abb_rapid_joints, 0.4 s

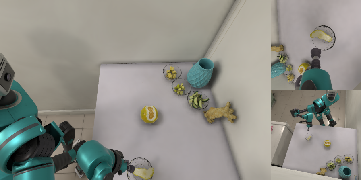R joints 133 120 -69 131 -104 103 114, 245 -461 157, 29 -45 -84, -88 23 -42, 40. Torso joints 322. Camera 233 -491 737, 37 35 -86, 69 -73 0
MoveAbsJ [132.5,119.5,-68.8,131.4,-104.5,103.1,113.7], vmax, fine, tool0;
g_MoveTo 40.0;
Set_torso [322.2];

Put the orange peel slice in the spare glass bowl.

Stop;
